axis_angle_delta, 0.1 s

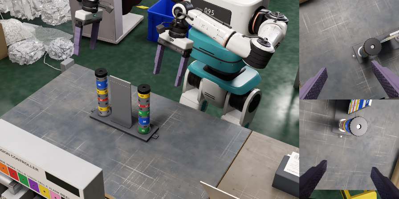R 545 -325 301, 26 0 -96, 93 26 26, 100. L 456 54 300, 26 -1 -97, -3 -100 0, 100. Base. Camera 1425 889 1187, -57 -54 -62, -69 72 1

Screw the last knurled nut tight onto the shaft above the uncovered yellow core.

right position: 0.0 0.0 -0.1
left position: -0.4 1.1 0.0; rotation: 0.12 0.18 0.98 0.8
base: 0.0 0.0 0.0
